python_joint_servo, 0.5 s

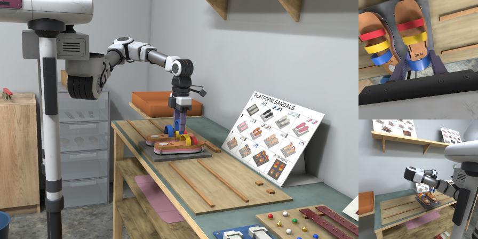R joints -59 107 85 132 74 82 -72, 585 -56 128, 0 -1 -100, 0 -100 1, 49. Torso joints 654. Base. Camera 50 -1341 508, 37 90 -25, 93 -37 6
arm.servo_j([-1.032, 1.865, 1.490, 2.307, 1.294, 1.426, -1.265])
arm.gripper.move(0.049)
torso.move(0.654)
base.move(0.000, 0.000, 0.000)

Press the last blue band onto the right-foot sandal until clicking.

arm.servo_j([-1.014, 1.829, 1.595, 2.322, 1.389, 1.375, -1.291])
arm.gripper.move(0.040)
